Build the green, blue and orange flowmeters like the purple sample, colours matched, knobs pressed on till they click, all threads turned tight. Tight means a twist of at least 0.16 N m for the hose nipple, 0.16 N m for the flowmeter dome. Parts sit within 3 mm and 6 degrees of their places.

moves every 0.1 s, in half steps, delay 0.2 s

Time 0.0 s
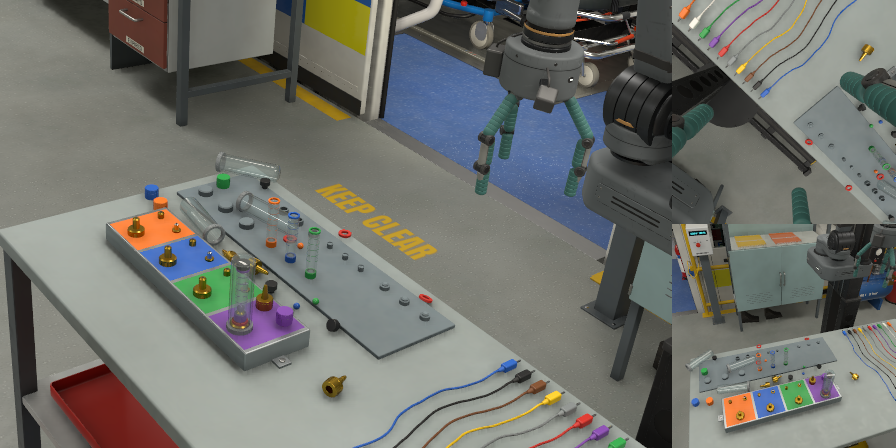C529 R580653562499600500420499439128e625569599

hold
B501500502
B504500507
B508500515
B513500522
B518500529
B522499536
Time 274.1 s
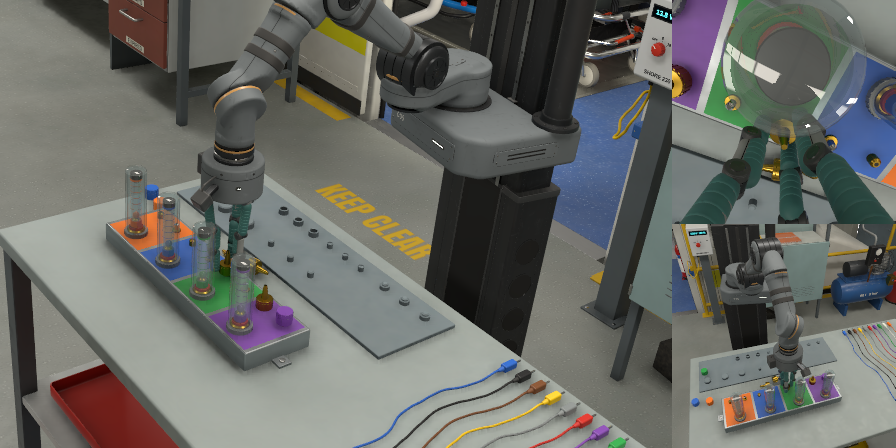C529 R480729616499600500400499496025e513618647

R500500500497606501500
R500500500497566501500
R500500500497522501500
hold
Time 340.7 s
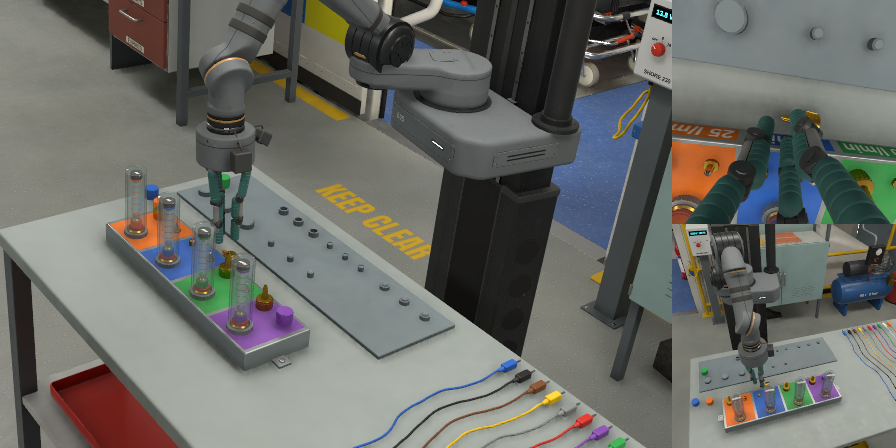C529 R476731643503600495600497500019e502613675

R501534496
R499530497498498499500
R501520498
R500508500500500500500
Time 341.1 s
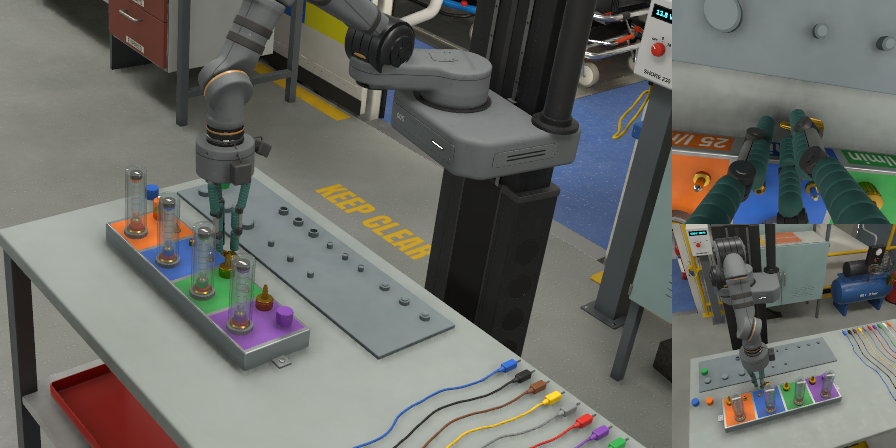C529 R476738643504600494600496500019e500618673

hold
hold
R500500500500500500488
hold
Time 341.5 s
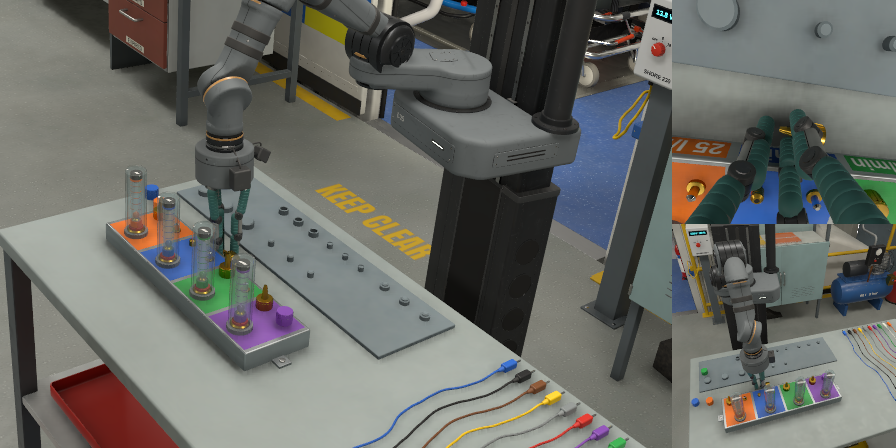C529 R476739643504600494600496500019e499618672

hold
hold
hold
hold
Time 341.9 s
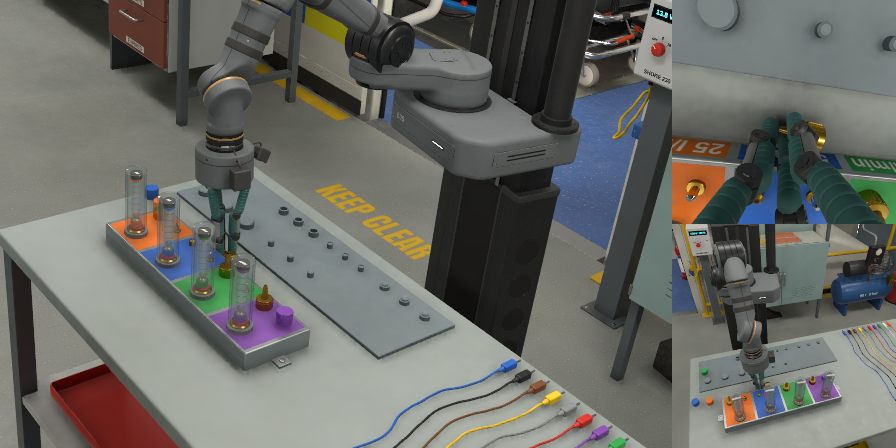C529 R476739643504600494600496500011e499618672

R500500500500500500496
hold
R500500500500500500504
hold
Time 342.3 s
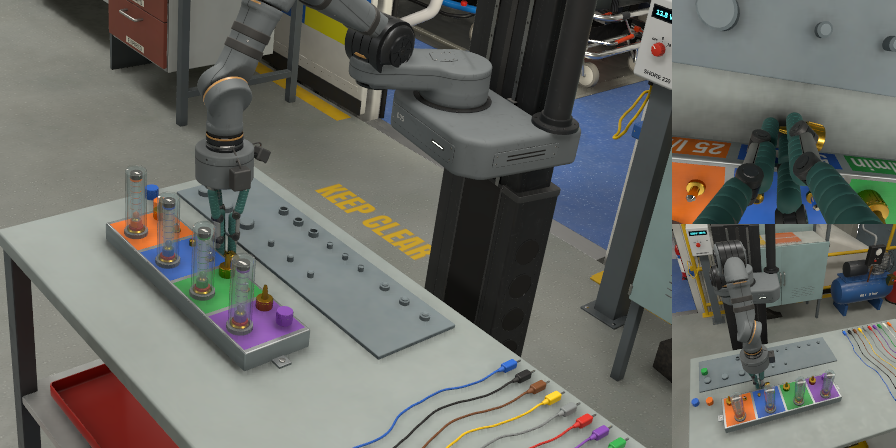C529 R476739643504600494600496500010e499618672

hold
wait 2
R499482502507492505500
R499462502512482509500
R498448499509464505500
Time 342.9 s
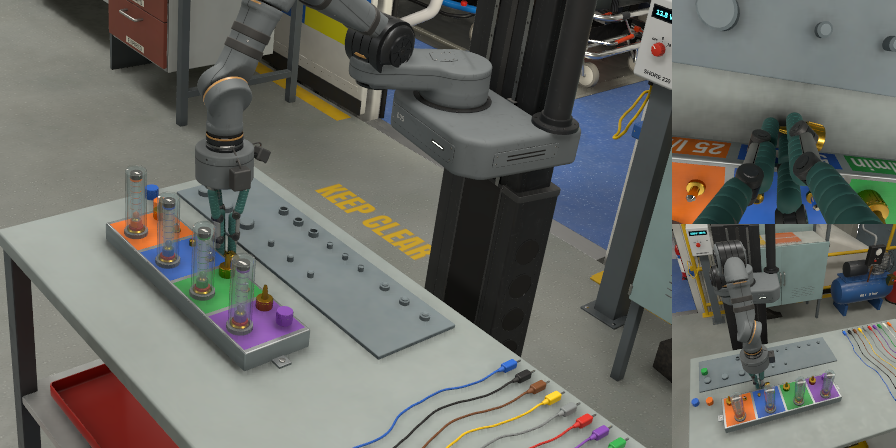C529 R476737643502600496600498503010e500617672

R494444498503448503500
R488454498501446515500
R486468497500454528500
R489480494501468532500e539478510
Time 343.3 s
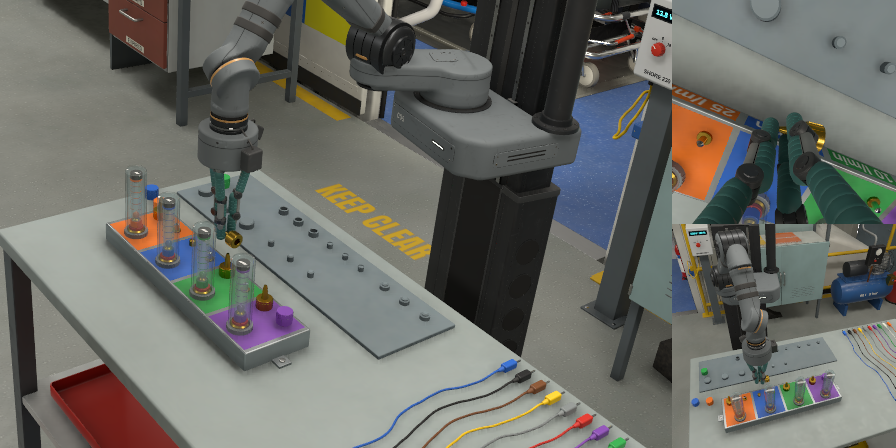C529 R475726643495600499593505536010e506611674

R491490495501482530500
R490494498500488528500
R491494496500488528500
R493492495500488528500
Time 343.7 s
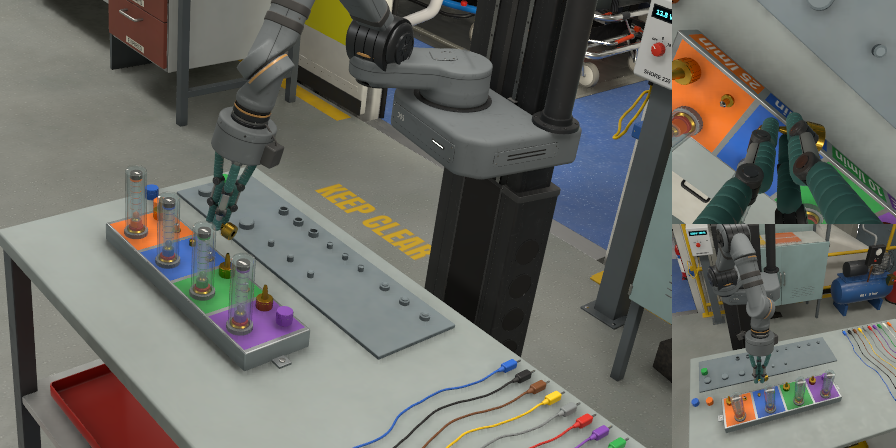C529 R472723642472596497582525552010e514607675

R493492497502488529500
R490492498502488529500
R489492496503488531500
R487490495506486541500
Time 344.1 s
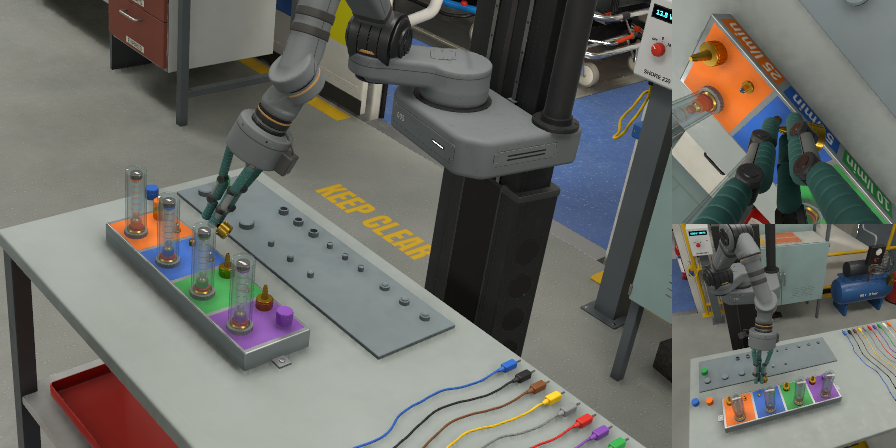C529 R471722641453588494569541559010e520609676

R483486494508482552500
R484484492510480559500
R485484490512482560500
R485486490514484559500
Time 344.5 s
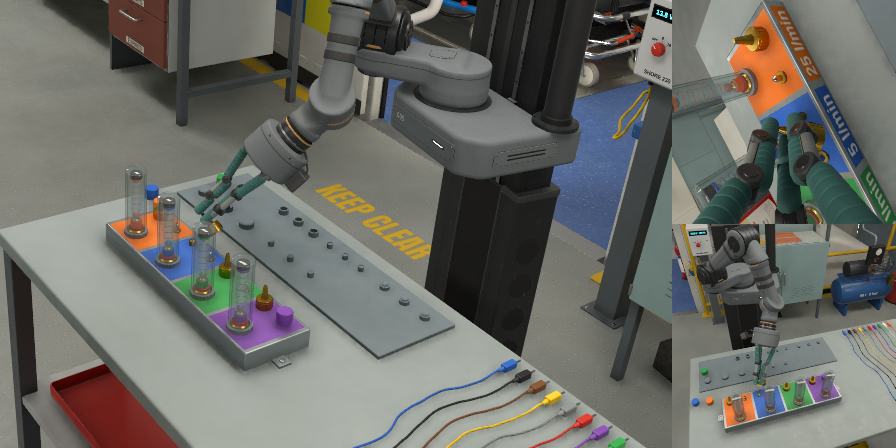C529 R468719640425566491543558569010e529618673

R486488491516486559500
R489492494518490560500
R493498495519492558500
R496506499520494548500
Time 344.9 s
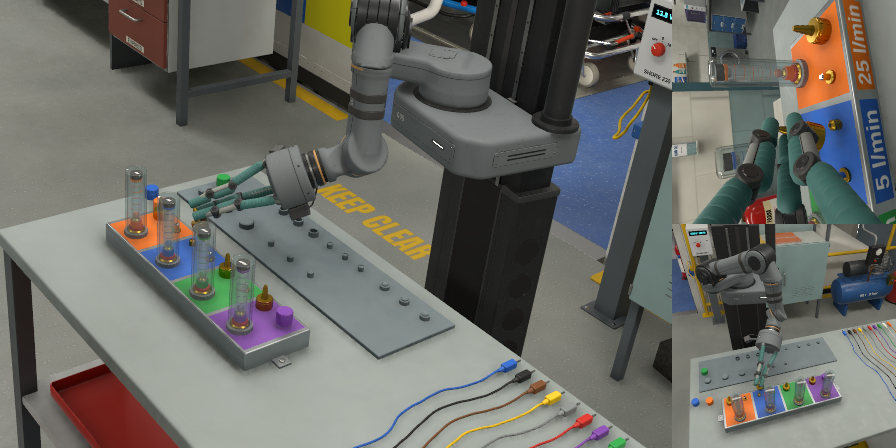C529 R465717638405529487508562578010e536638660

R497512501521498534500
R499510504514500518500
hold
hold
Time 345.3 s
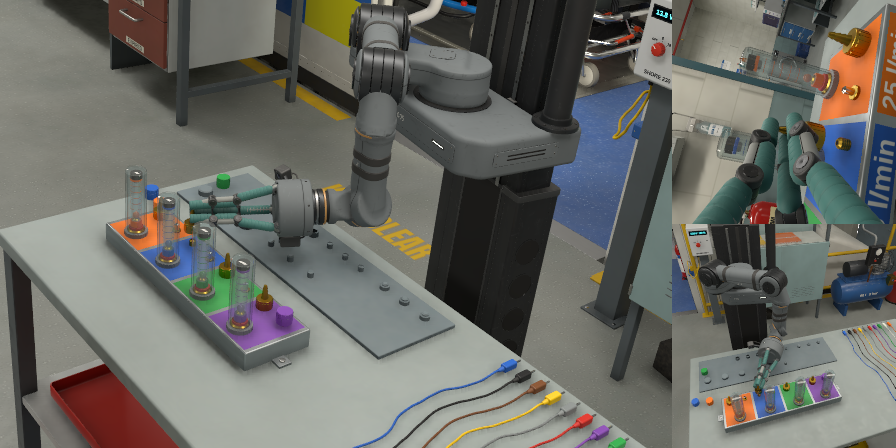C529 R465719637401504486490551586010e538657652

hold
R500510500500500496500
R502522501498500493500
R502526501
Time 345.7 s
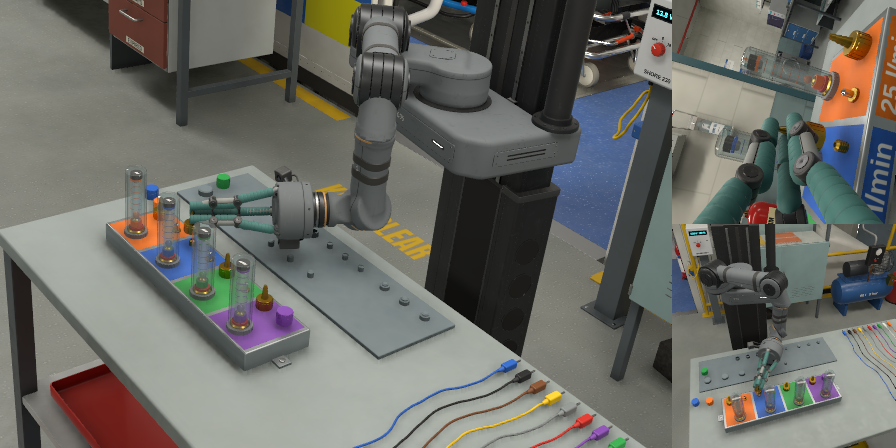C529 R465720638401505486491551586010e538657652

R502522501
R500512500
hold
hold
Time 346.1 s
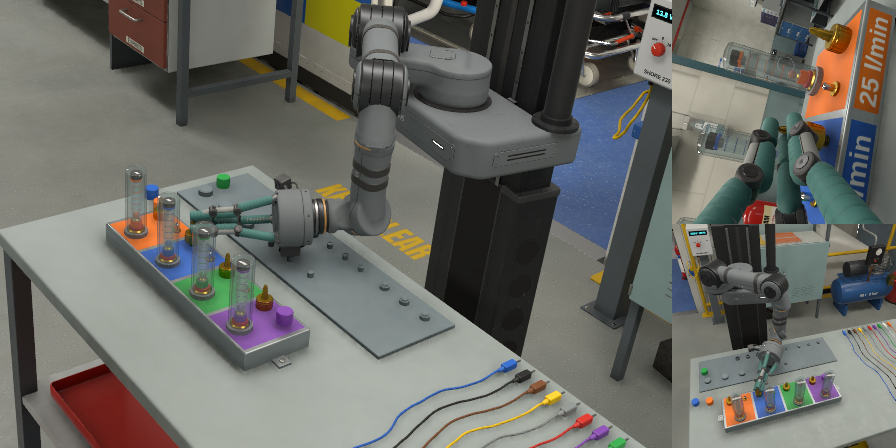C529 R465724638401508486492551585010e538660652

R499500502499500502537
hold
hold
R500502500502500501500
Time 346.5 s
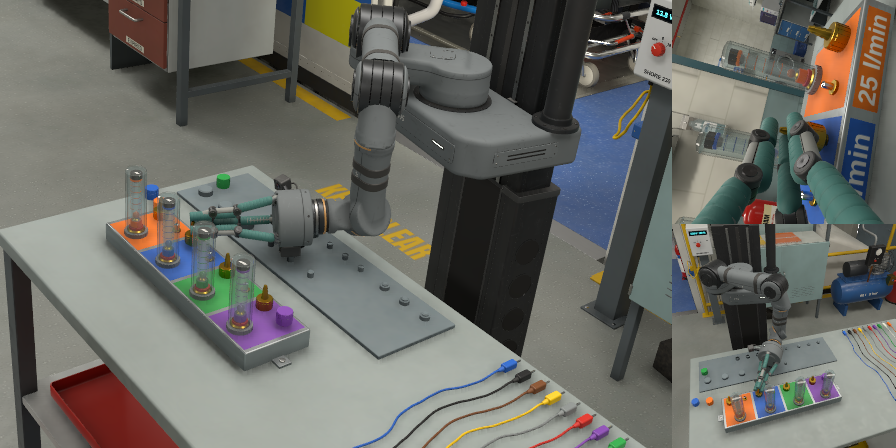C529 R465724638401507486492552585017e538660652

hold
hold
hold
hold
